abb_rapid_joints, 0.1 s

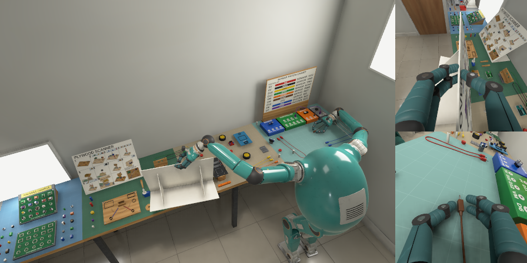R joints 56 66 -19 54 125 -99 -31, 524 -370 840, -3 86 -51, 91 24 34, 18, tips 0 -18 145, 12 17 147, -12 17 147. L joints 81 134 -54 72 -103 73 -40, 288 850 1216, 16 77 -62, 98 -19 2, 0, tips 0 6 144, 12 -10 145, -12 -5 146. Torso joints 398. Base. Camera -693 980 2305, 73 -20 -66, -33 -94 -8
T_ROB_R: MoveAbsJ [56.4,66.2,-19.3,54.2,125.1,-98.7,-31.4], vmax, fine, tool0;
T_ROB_R: g_MoveTo 17.5;
T_ROB_R: Set_thumb [0.0,-17.6,145.3];
T_ROB_R: Set_index [11.5,16.7,146.5];
T_ROB_R: Set_middle [-11.5,17.2,146.8];
T_ROB_L: MoveAbsJ [81.0,134.4,-53.7,72.0,-103.1,73.2,-39.7], vmax, fine, tool0;
T_ROB_L: g_MoveTo 0.0;
T_ROB_L: Set_thumb [0.0,6.0,144.1];
T_ROB_L: Set_index [11.5,-10.2,145.0];
T_ROB_L: Set_middle [-11.5,-5.3,146.3];
Set_torso [398.3];
Set_base [0.0,0.0,0.0];

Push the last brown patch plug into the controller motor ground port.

T_ROB_R: MoveAbsJ [56.4,66.2,-19.3,54.1,125.0,-98.6,-31.5], vmax, fine, tool0;
T_ROB_R: g_MoveTo 17.8;
T_ROB_R: Set_thumb [0.0,-17.2,144.8];
T_ROB_R: Set_index [11.5,17.1,146.6];
T_ROB_R: Set_middle [-11.5,17.1,146.9];
T_ROB_L: MoveAbsJ [80.9,134.4,-53.6,72.1,-103.1,73.3,-39.7], vmax, fine, tool0;
T_ROB_L: Set_thumb [0.0,-20.2,127.9];
T_ROB_L: Set_index [11.5,9.6,135.1];
T_ROB_L: Set_middle [-11.5,24.7,126.3];
Set_base [0.0,0.2,0.0];
